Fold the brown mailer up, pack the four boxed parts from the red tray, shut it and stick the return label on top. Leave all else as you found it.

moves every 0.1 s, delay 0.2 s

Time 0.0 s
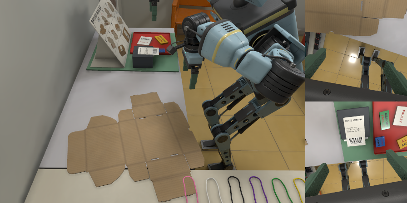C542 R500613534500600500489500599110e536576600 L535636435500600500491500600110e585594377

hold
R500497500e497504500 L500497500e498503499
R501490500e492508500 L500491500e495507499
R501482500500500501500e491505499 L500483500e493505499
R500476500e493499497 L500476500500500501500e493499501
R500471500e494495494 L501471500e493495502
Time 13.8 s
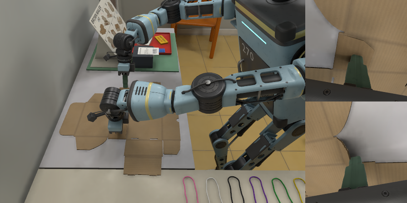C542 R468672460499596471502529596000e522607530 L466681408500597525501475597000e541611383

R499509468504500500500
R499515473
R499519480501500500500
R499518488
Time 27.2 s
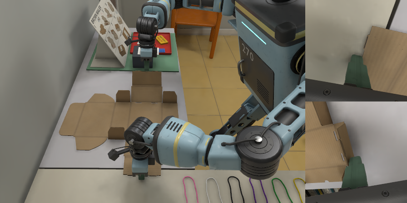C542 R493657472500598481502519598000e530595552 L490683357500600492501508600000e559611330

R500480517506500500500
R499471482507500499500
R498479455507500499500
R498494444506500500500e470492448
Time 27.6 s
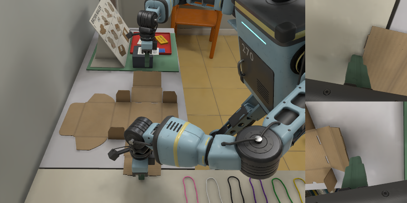C542 R494652483499599486502514599000e532591554 L490683357500600492501508600000e559611330

R498503442505500500500e473495444
R497505442504500500500
R498511444504500500500
R498519448504500500500
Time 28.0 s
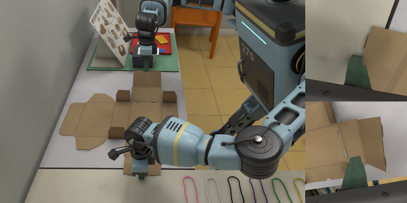C542 R493649459500600495502505600000e520589530 L490683357500600492502508600000e559611330

R499536463503500500500
R499550481
R499559494
R499557500
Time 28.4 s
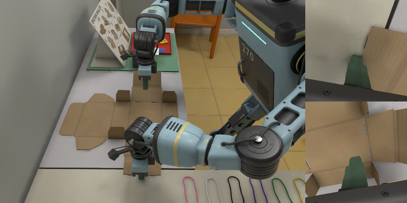C542 R493660440500600500502500600000e517597512 L490683357500600493502507600000e559611330

R500543501
R499526501
R499515500
R500511500
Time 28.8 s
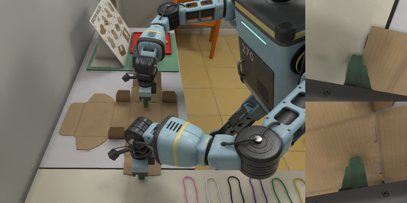C542 R493681439500600500502500600000e518606509 L490683357500600492502508600000e559611330

R500509500
hold
hold
L500505504
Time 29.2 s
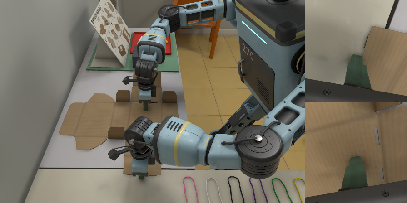C542 R493682439500600500502500600000e518607509 L490683357500600492501508600000e559611331

R501509499 L499504505501501500500
L499500505
L499495505
L499489506
L499483507502500500500
L499481510508501499500
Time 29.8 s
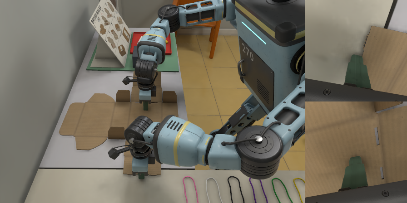C542 R493682439500600500502500600000e518607509 L490681357500600492502508600000e559610330

L499482512515501499500
L499486515519500499500
L500490518520500500500
L500495521520500500500e505504495
